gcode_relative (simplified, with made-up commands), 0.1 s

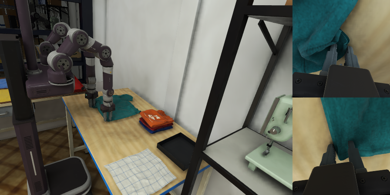R 347 -161 14, 0 0 -100, 100 0 0, 29. L 314 89 14, 1 -1 -100, -95 -31 -1, 20. Base. Camera -96 -1179 711, 55 72 -41, 82 -56 11

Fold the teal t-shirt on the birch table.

T1 G91 G1 X1.6 Y0.3 Z0.0 A0.0 B-0.1 C0.0 S19.6
T2 G91 G1 X1.4 Y0.5 Z-0.1 A0.1 B-0.2 C0.0 S16.5
